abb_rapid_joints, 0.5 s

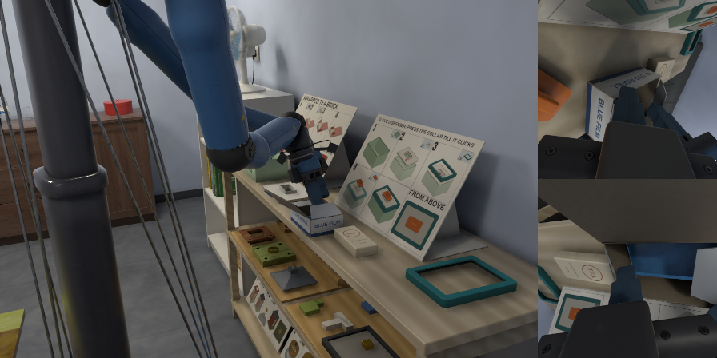R joints -30 9 85 -24 -102 -138, 453 -100 73, 7 -41 -91, 28 88 -38, 0. L joints -7 33 34 53 -82 -22, 538 -20 65, -20 -77 -61, -15 -59 79, 0. Torso joints 798. Base. Camera -301 -987 520, 53 79 -30, 82 -57 -4
T_ROB_R: MoveAbsJ [-30.0,9.4,84.6,-23.5,-102.2,-138.1], vmax, fine, tool0;
T_ROB_R: g_MoveTo 0.0;
T_ROB_L: MoveAbsJ [-7.4,32.9,34.4,52.7,-81.6,-22.1], vmax, fine, tool0;
T_ROB_L: g_MoveTo 0.0;
Set_torso [797.9];
Set_base [0.0,0.0,0.0];

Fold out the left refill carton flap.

T_ROB_R: MoveAbsJ [-18.5,-0.6,102.4,-9.1,-95.6,-148.0], vmax, fine, tool0;
T_ROB_R: g_MoveTo 1.1;
T_ROB_L: MoveAbsJ [-7.4,33.2,33.5,52.3,-80.9,-22.5], vmax, fine, tool0;
T_ROB_L: g_MoveTo 0.3;
